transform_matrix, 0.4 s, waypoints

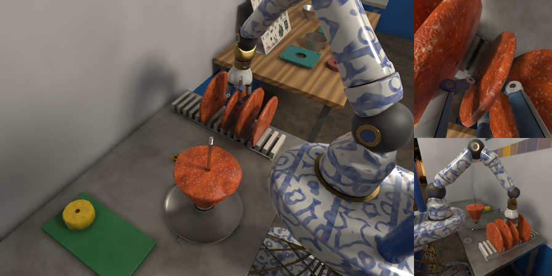R 480 -224 145, 0 0 -100, 100 -2 0, 5, tips 0 -15 146, 6 6 143, -5 6 145. Base. Camera 173 558 767, 33 -62 -71, -85 -53 7
matrix: 0.017 1.000 -0.003 0.480 1.000 -0.017 0.002 -0.224 0.002 -0.003 -1.000 0.145; gripper: 0.005; thumb: 0.000 -0.015 0.146; index: 0.006 0.006 0.143; middle: -0.005 0.006 0.145
base: 0.000 0.000 0.000

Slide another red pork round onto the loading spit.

matrix: -0.144 0.983 0.114 0.470 0.975 0.122 0.184 -0.210 0.167 0.138 -0.976 0.255; gripper: 0.015; thumb: 0.000 0.010 0.131; index: -0.010 -0.012 0.128; middle: 0.013 -0.015 0.126
